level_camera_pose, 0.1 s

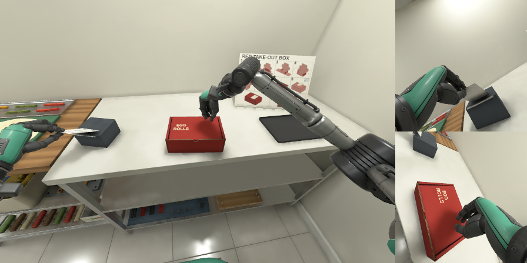R 49 307 432, 4 100 6, -69 -1 72, 9, tips 16 34 125, 21 57 126, 4 58 125, -12 58 121, -28 60 110. L -448 303 329, 12 51 85, -3 86 -51, 0, tips 15 -41 123, 21 -52 126, 4 -53 125, -12 -49 121, -27 -49 110. Base. Head -8 35. Camera 445, 1 67 75, 100 -2 0
R512577358504600506431499572009t500500500i500500500m500500500r500500500l500500500 L388576332512551585497586449000t500500500i500500500m500500500r500500500l500500500 B500500500 E500500

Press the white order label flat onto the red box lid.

R517577363504600508415499553000t500505498i500498498m500499500 L389566333512557581496582443000t501492497i499507497m501503499r500499500l500499500
